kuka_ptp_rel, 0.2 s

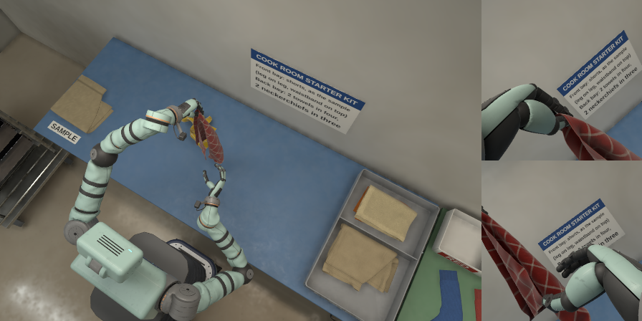R joints 40 31 -30 128 13 -68 146, 513 -42 378, 53 85 -3, 84 -52 16, 40, tips 13 13 105, 18 65 105, 3 65 105. L joints 118 37 -55 57 96 -97 74, 622 53 592, 30 -15 -94, -95 3 -30, 0, tips 13 -41 103, 19 -45 106, 3 -39 103. Torso joints 289. Base. Camera 215 -407 1707, 28 20 -94, 53 -85 -2

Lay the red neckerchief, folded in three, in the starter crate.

R: PTP_REL {A1 1.82, A2 -1.32, A3 -0.48, A4 -1.67, A5 2.39, A6 -2.45, A7 -0.43}
R: GRIP(26.1)
R: SET_thumb({thumb_x 1.1, thumb_y 13.1, thumb_z -2.0})
R: SET_index({index_x 0.0, index_y -8.5, index_z -1.0})
R: SET_middle({middle_x 0.0, middle_y -4.5, middle_z -0.9})
L: GRIP(0.2)
